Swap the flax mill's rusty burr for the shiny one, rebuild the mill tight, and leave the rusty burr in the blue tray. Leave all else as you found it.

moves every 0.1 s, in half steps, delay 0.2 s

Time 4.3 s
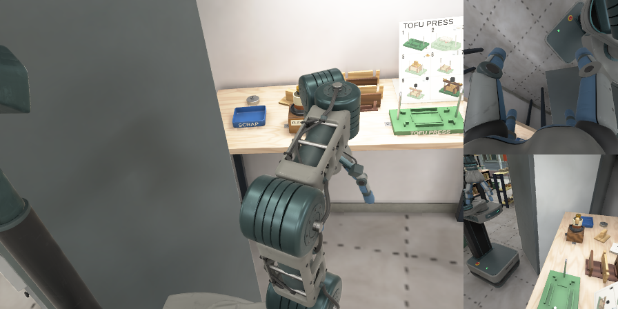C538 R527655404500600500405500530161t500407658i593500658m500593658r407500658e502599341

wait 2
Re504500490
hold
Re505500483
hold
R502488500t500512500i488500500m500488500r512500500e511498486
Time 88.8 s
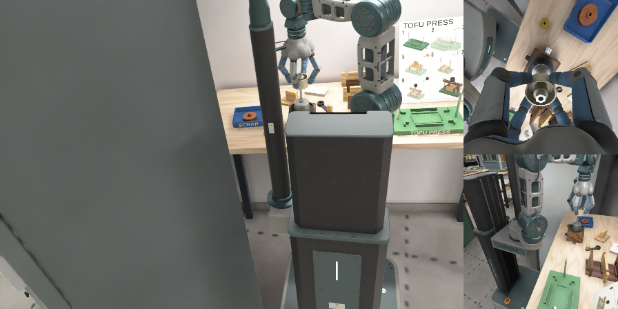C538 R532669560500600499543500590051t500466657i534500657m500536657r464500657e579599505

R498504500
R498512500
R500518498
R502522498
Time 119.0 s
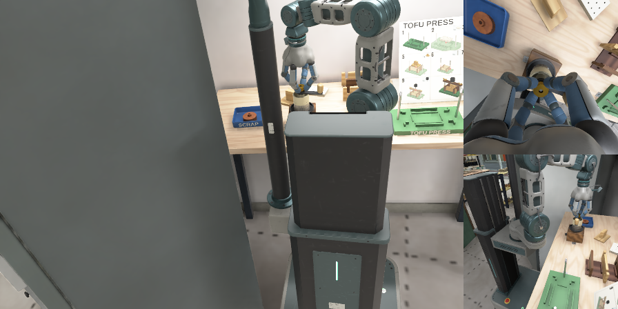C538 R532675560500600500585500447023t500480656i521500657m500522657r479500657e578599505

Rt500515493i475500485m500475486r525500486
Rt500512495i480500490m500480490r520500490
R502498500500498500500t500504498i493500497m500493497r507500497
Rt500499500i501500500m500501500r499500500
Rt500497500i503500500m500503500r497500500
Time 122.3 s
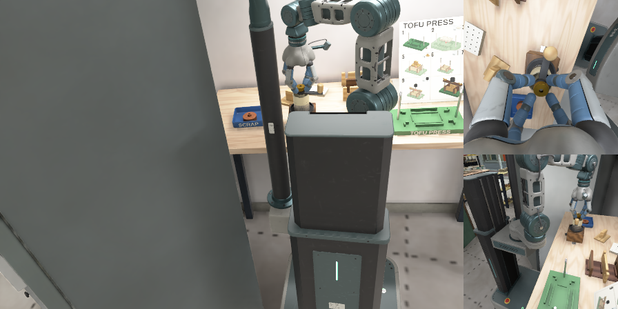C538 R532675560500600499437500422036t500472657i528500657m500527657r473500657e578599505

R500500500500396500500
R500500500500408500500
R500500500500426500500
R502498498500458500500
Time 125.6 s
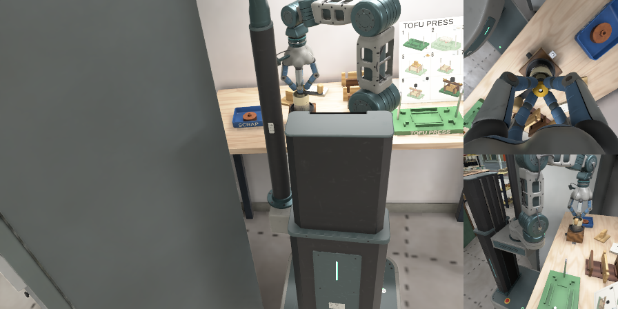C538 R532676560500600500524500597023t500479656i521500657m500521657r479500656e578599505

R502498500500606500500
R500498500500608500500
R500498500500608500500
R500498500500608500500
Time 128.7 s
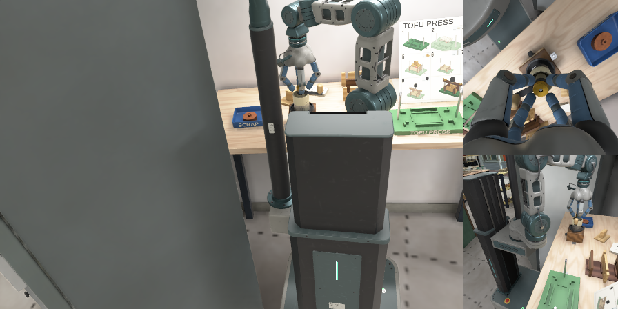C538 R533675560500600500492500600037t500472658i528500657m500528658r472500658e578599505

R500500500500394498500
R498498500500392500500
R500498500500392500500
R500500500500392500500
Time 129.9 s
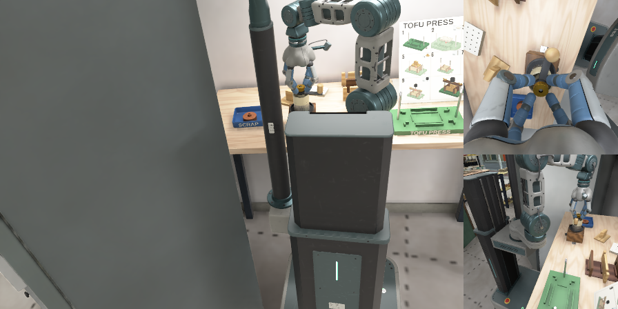C538 R533675560500600500437500422037t500472658i528500657m500528658r472500658e578599505

R500500500500394500500
R500498500502408500500
R500500500502428500500
R500500500500458500500
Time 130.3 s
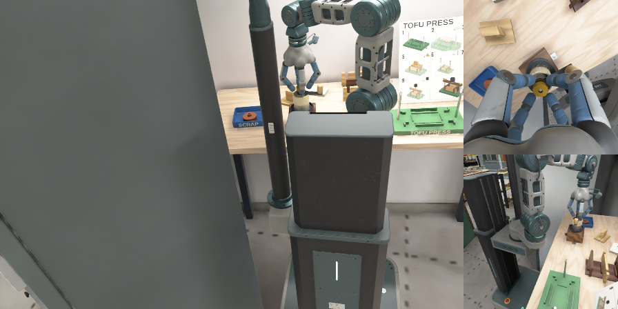C538 R533675560500600500509500400037t500472658i528500657m500528658r472500658e578599505

hold
hold
hold
Rt500505500i495500500m500495500r506500500
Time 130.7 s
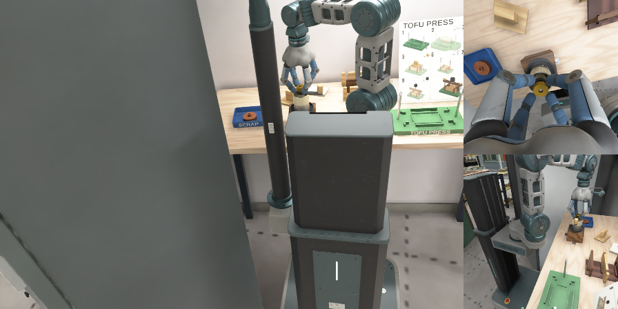C538 R533675560500600500535500406037t500472658i528500657m500528658r472500658e578599505

R500500500500504500500
R500500500500528500500t500505500i495500500m500495500r506500500
R500500500500556500500t500505500i495500500m500495500r506500500
R500500500500582500500t500501500i498500500m500499500r501500499
R500500500500600500500t500507497i489500495m500488495r513500494
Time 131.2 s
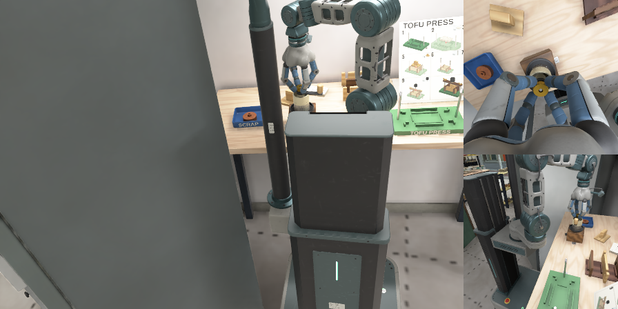C538 R533675560500600500521500402028t500477658i524500658m500524658r477500658e578599505

R500502500500606500500t500514492i478500488m500477488r524500487
R500500500500608500500t500520489i470500482m500470482r531500481
R500500500500608500500r530500482
R500498500498608500500t500518490i472500483
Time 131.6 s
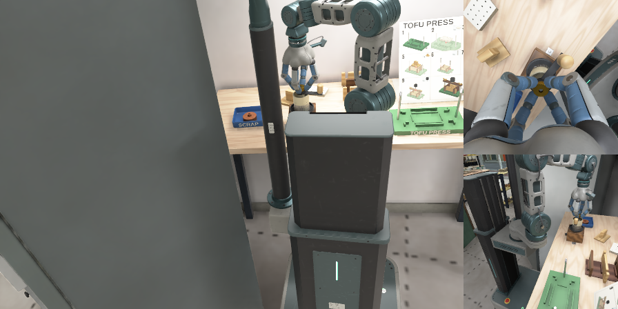C538 R533676560500600500451500413024t500479657i522500657m500522657r479500658e578599505

R500498500498608500500
R500498500500608500500
R500498500500606500500
R500498500500606500500e505500505
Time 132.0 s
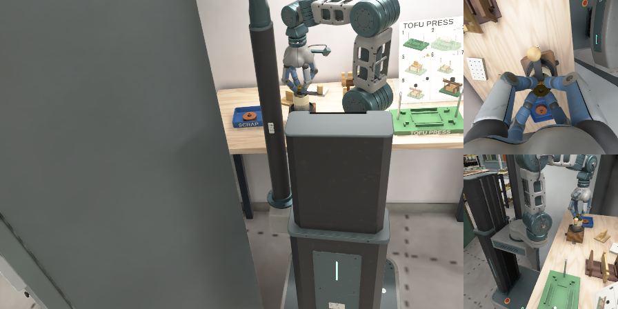C538 R533676560500600500403500474023t500479657i521500657m500521657r479500657e578599505

R500498500500608500500
R500498500500608500500
R500500500498608500500
R500498500500608500500
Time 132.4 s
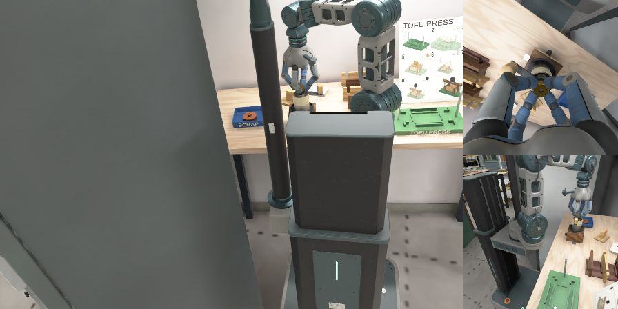C538 R533676560500600500413500550023t500479656i521500657m500521657r479500657e579599505

R500498500500608500500
R500498500500608500500
R500498500500608500500
R500498500500608500500
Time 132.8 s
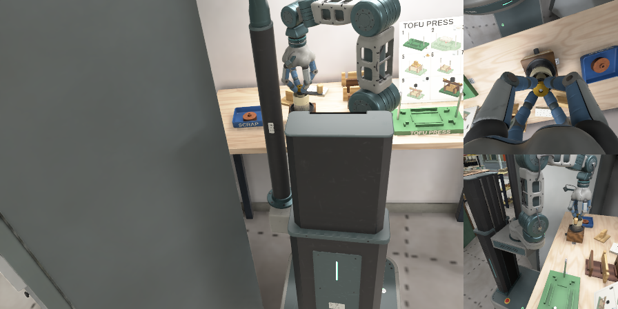C538 R533676560500600500475500597023t500479656i521500657m500521657r479500657e578599505

R500498500500606500500
R500498500502606500500
R500498500502608500500
R500498500500608502500
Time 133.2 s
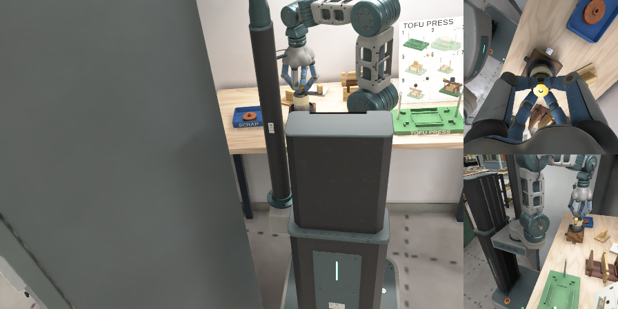C538 R533676560501600500551500586023t500479656i521500657m500521657r479500657e578599505

R500498500500608502500
R500498500500608500500
R500498500500608500500
R500498500500604500500
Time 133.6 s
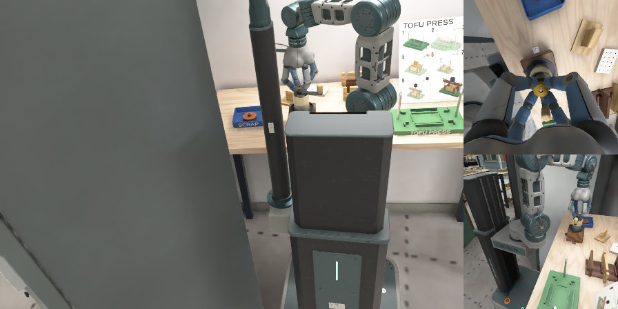C538 R533676560500600500597500523023t500479656i521500657m500521657r479500657e578599505

R500498500500592500500
R500498500500574500500
R500498500500544500500
hold
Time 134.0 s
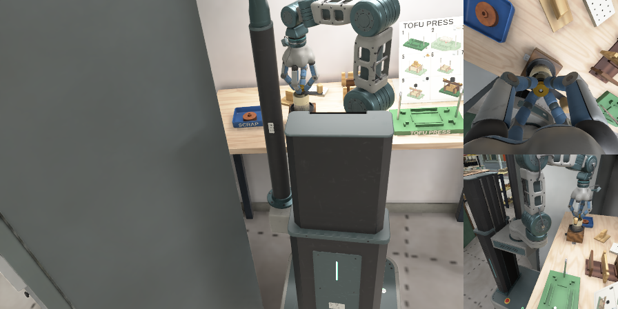C538 R532676560500600500589500454023t500479656i521500657m500521657r479500657e578599505

Rt500515492i475500485m500475485r526500485
Rt500512495i480500490m500480489r521500489
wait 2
Rt500506497i489500495m500489495r511500495
Rt500500499i500500499m500499500r500500499
Rt500498500i502500500m500502500r498500500
R500500500500496500500t500496500i504500500m500504500r496500500
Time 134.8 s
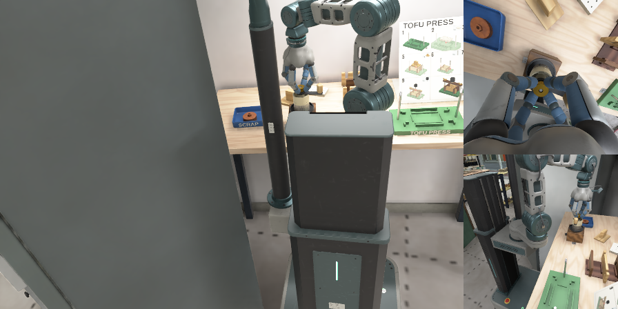C538 R532676560500600500582500443025t500478657i522500657m500522657r479500658e578599505

R500500500500472500500
R502500500500442500500m500503500
R502500500500416500500t500498500i502500500r497500500
R500500500500402500500m500502500
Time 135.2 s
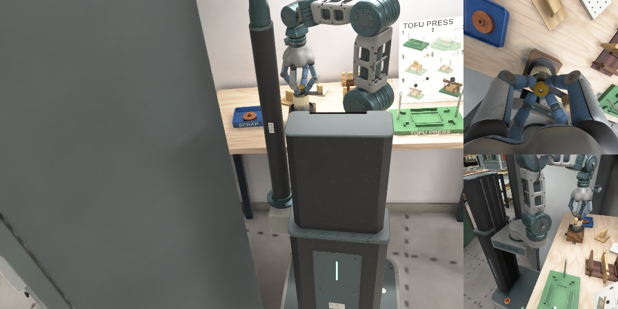C538 R532676560500600500590500456032t500474657i526500657m500526658r475500658e578599505

R500500500500394500500
R500500500500392500500i501500500
R500500500500392500500t500499501
R500500500500394500500
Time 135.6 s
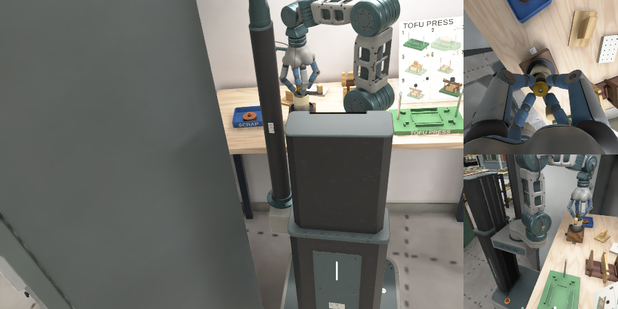C538 R533676560500600500596500526036t500473657i527500657m500528658r472500658e578599505

R500500500500394500500
R500500500500392500500
R500500500500392500500
R500500500500392500500
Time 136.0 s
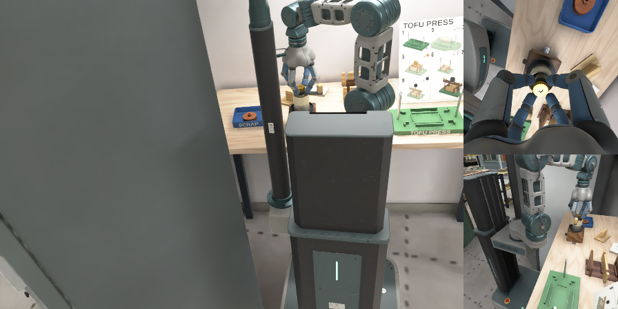C538 R533676560500600500549500587037t500472658i528500657m500528658r472500658e578599505

R500500500500392500500
R500500500500394500500
R500500500500394500500
R500500500500392500500
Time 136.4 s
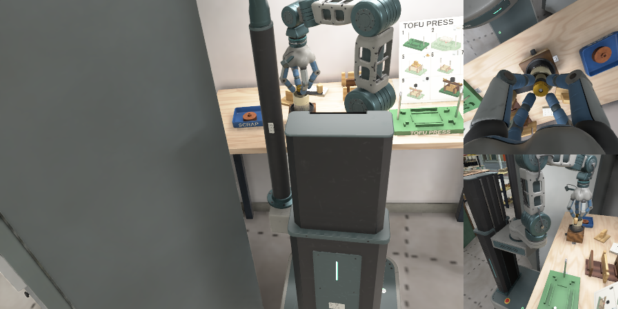C538 R533676560500600500472500596037t500472658i528500657m500528658r472500658e578599505

R500500500500392498500
R500498500500394498500
R498498500500394500500
R500500500500392500500
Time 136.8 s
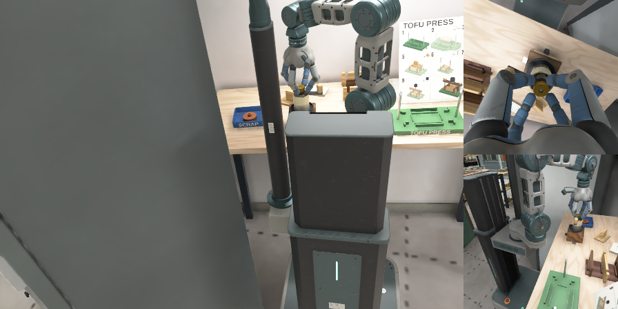C538 R533676560500600500412500548037t500472658i528500657m500528658r472500658e578599505

R502500500500392500500
R500500500500392500500
R500500500500394500500
R500500500500394500500
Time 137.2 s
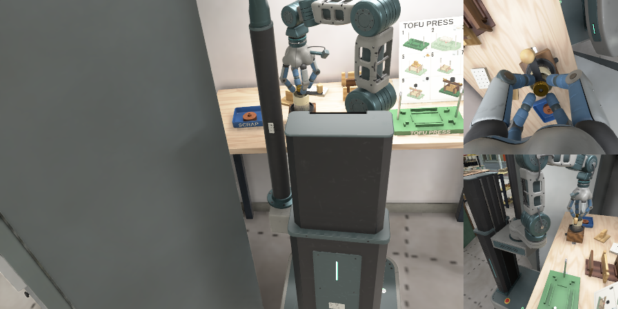C538 R533676560500600500404500471037t500472658i528500657m500528658r472500658e578599505

R500500498500392500500
R500500500502392500500
R500500500502392500500
R500500500500396500500
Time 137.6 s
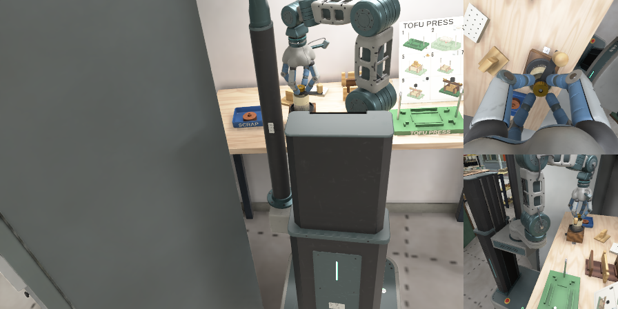C538 R533676560500600499454499411037t500472658i528500657m500528658r472500658e578599505

R500500500500408500500
R500500500500426500500
R500500498500458500500
R500500500500486500500
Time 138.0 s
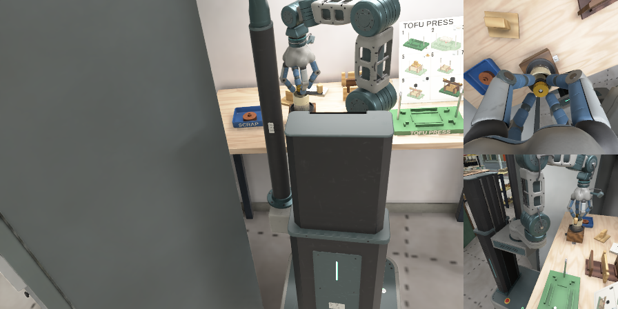C538 R533676560500600500523500403037t500472658i528500657m500528658r472500658e578599505

hold
hold
R498498500t500506500i495500500m500495500r506500500
hold
Rt500506500m500495500r506500500
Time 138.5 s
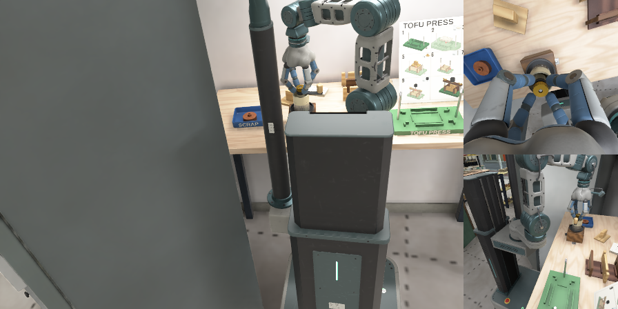C538 R533676560500600500535500406037t500472658i528500657m500528658r472500658e578599505

R500500500500504500500t500506500i495500500m500495500r506500500
R500500500500528500500t500506497i493500497m500492497r508500496
R500500500500558500500t500516491i477500488m500476487r524500487
R500500500500582500500t500526483i463500475m500463474r537500474
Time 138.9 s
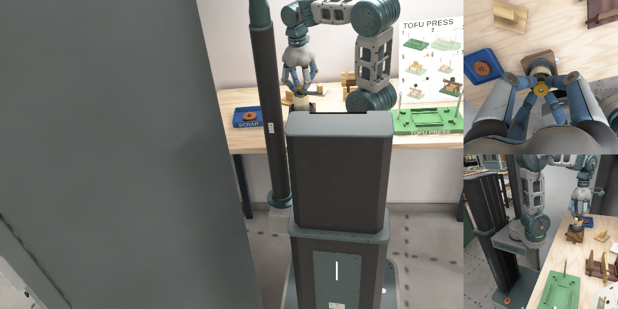C538 R532676560500600500533500406027t500478659i524500658m500524658r477500658e578599505

R502500498500598500500t500528482i459500471m500459470r540500470
R502498498500606500500t500527483i460500471
R500498498500608500500
R500498498500608500500
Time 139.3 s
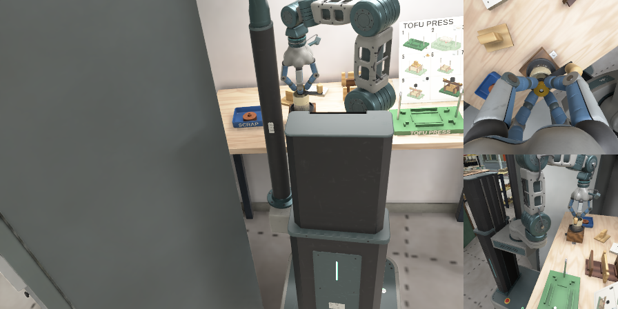C538 R532676560500600500479500402023t500480656i522500657m500522657r480500657e578599505

R500498498500608500500
R500498498500608500500
R498498498500606500500
R498498498498606500500e503502505
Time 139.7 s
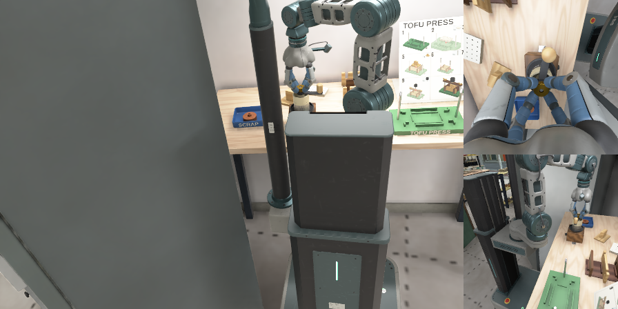C538 R533676560500600500415500447023t500480656i522500657m500522657r480500657e578599505

R498498498498608500500
R498498498500608500500
R498498500500606500500
R498498500500606500500
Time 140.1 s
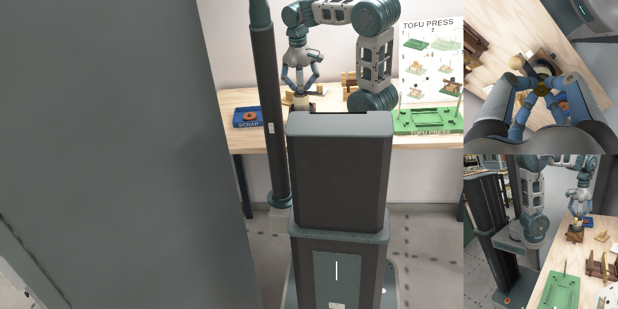C538 R533676560500600500403500523023t500480656i522500657m500522657r480500657e578599505

R498498500500608500500
R498498500500608500500
R498498500500608500500
R498498502500608500500
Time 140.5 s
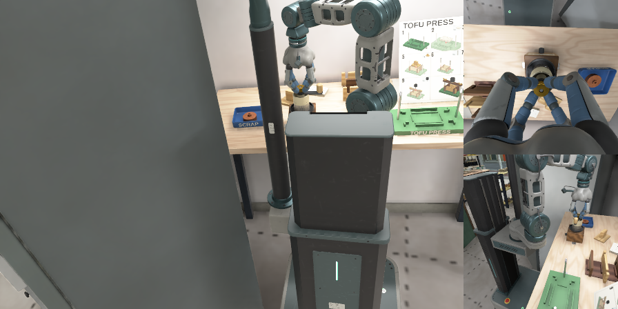C538 R533676560500600500448500585023t500480657i522500657m500522657r480500657e578599505

R498498502500606500500
R498498502500606502500
R498498502500608502500
R498498502500608500500
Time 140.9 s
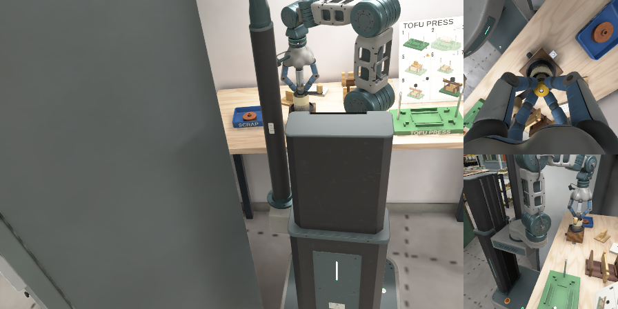C538 R533676560500600500524500597023t500480656i522500657m500522657r480500657e578599505

R500498502500608500500t500526485r539501472
R499498504500610500500e506498503
R500498502500610500500
R500498500502610500500
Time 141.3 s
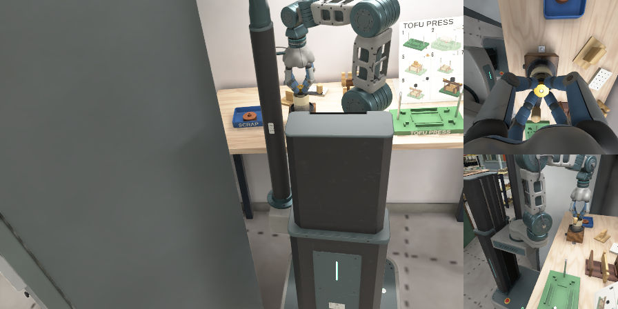C538 R532676560500600500585500552022t500480656i521500657m500521657r480500657e578599505

R500500502500606500500
R502500500500594500500
R502500500500578500500
R502500500500548500500
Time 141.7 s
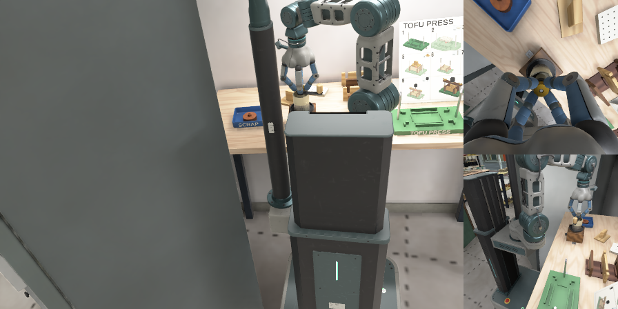C538 R532676560500600500597500477022t500480656i521500656m500522657r480500657e578599505

R504500501
R506500501500508500500t500522486i460501471m501458469r536501473
hold
R506500499i460501471m501457469r536501473
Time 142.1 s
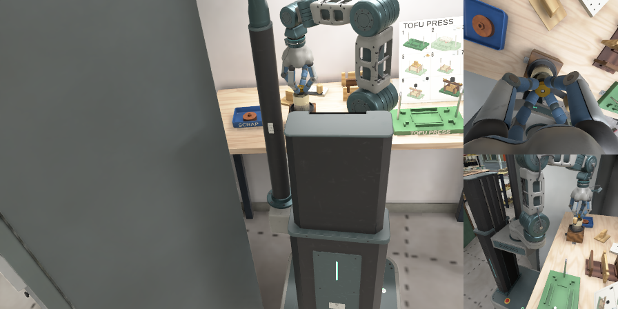C538 R532676560500600500584500446022t500482656i522500657m500524657r482500656e578599506

Rt500517490i468501480m501466479r529501481
Rt500506498i488500495m500487495r511500495
R506500499500502500500t500499500i501500500m500501500r499500500
Rt500497500i503500500m500503500r497500500
R506498499t500496499i505500499m500505499r496500499
R504482499t500492500i507500500m500507500r492500500
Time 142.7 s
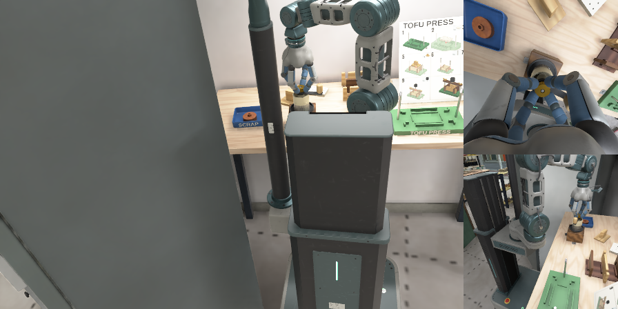C538 R532676560500600500583500445025t500481657i524500657m500525658r480500657e578599505

R502462498t500491501i504500501m500503500r491500500
R501442496r494500501
R500432490t500498501m500499500r498500501
R503440470500490500500
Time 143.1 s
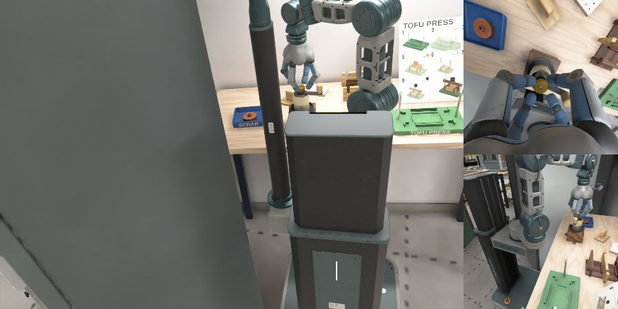C538 R533672560500600500583500444040t500472657i530500657m500531658r472500657e579599505

R507458448500480500500t500501500r501500500
R509474435500470498500
R510484433498468498500
R506492442498472500500
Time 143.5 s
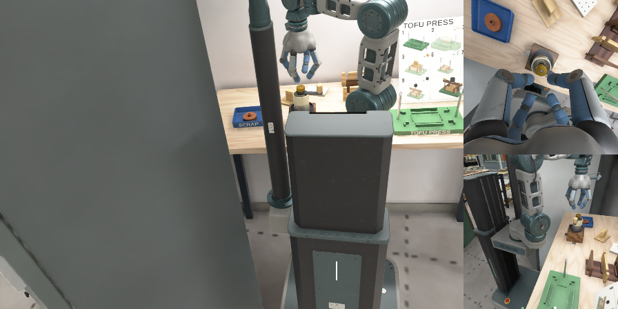C538 R533660554499600501586501450041t500470658i530500658m500530658r470500658e583599500

R506494454498478500500
R505496472498486500500
hold
hold
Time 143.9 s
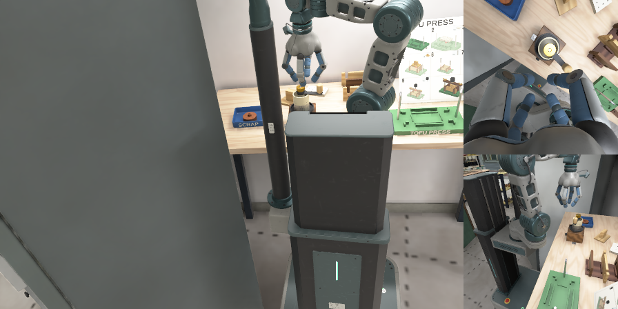C538 R535658541500600500595500469041t500470657i530500658m500530658r470500658e590601495

hold
hold
R500500500500500500500
hold
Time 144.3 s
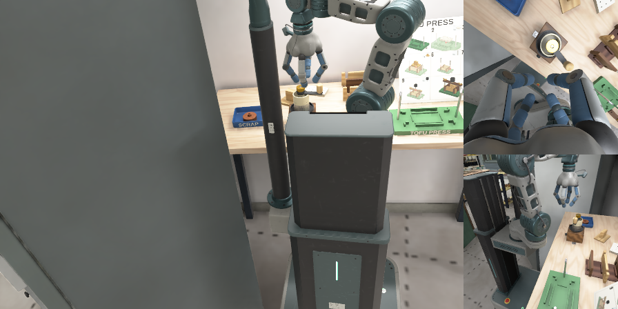C538 R535657540500600500596500471041t500470657i530500658m500530658r470500658e591601495

hold
hold
hold
hold
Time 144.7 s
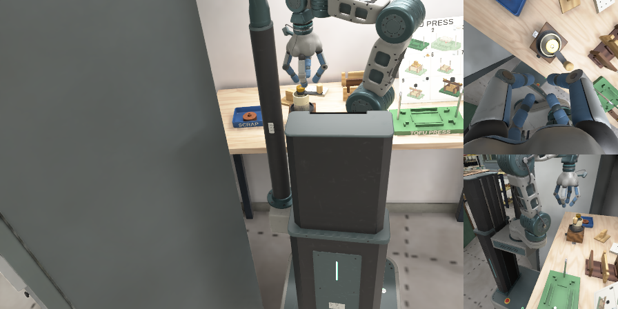C538 R535657540500600500596500471041t500470657i530500658m500530658r470500658e591601495

hold
hold
hold
hold
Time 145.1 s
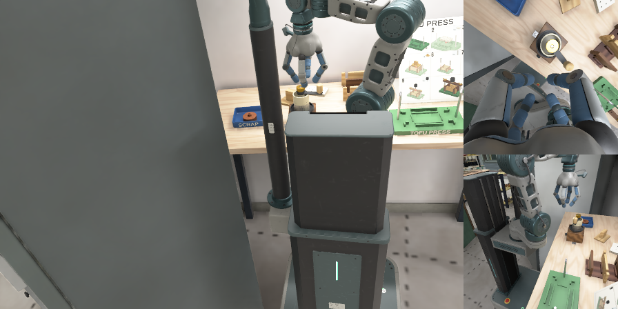C538 R535657540500600500596500471041t500470657i530500658m500530658r470500658e591601495

done
